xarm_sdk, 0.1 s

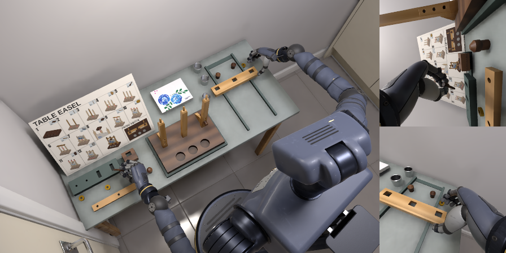R 530 -473 74, 8 40 -91, 98 -21 0, 62, tips 15 8 125, 21 85 125, 4 85 125, -13 86 121, -28 88 109. L 536 280 99, 76 47 -44, -62 74 -27, 5, tips 14 -36 124, 24 -57 125, 6 -54 125, -10 -43 56, -22 -42 51. Base. Camera 105 339 1405, 28 -27 -92, -67 -74 1
right.set_servo_cartesian([530.2, -472.9, 73.6, -179.8, -23.9, 77.8])
right.set_gripper_position(550)
right.move_thumb(15.2, 8.2, 124.8)
right.move_index(20.9, 85.2, 125.4)
right.move_middle(4.2, 85.3, 125.2)
right.move_ring(-12.6, 86.1, 121.4)
right.move_little(-27.6, 87.6, 109.2)
left.set_servo_cartesian([535.6, 279.8, 99.2, -148.3, 58.9, -112.3])
left.set_gripper_position(40)
left.move_thumb(13.8, -35.9, 123.9)
left.move_index(24.1, -56.9, 125.4)
left.move_middle(5.8, -53.9, 125.1)
left.move_ring(-10.1, -42.6, 56.2)
left.move_little(-21.8, -41.7, 51.4)
base.move(0.0, 0.0, 0.0)

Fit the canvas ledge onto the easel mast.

right.set_servo_cartesian([530.4, -473.0, 73.7, -179.8, -23.9, 77.8])
right.set_gripper_position(552)
right.move_thumb(15.3, 8.1, 124.8)
right.move_index(20.9, 85.3, 125.1)
right.move_middle(4.2, 85.6, 125.3)
right.move_ring(-12.7, 85.9, 121.4)
right.move_little(-27.3, 87.5, 109.4)
left.set_servo_cartesian([523.7, 259.9, 99.6, -148.4, 65.7, -119.0])
left.set_gripper_position(0)
left.move_thumb(14.8, -45.6, 121.0)
left.move_index(22.5, -50.3, 123.2)
left.move_middle(5.7, -50.2, 123.4)
left.move_ring(-10.3, -42.8, 55.9)
left.move_little(-21.4, -41.7, 51.4)
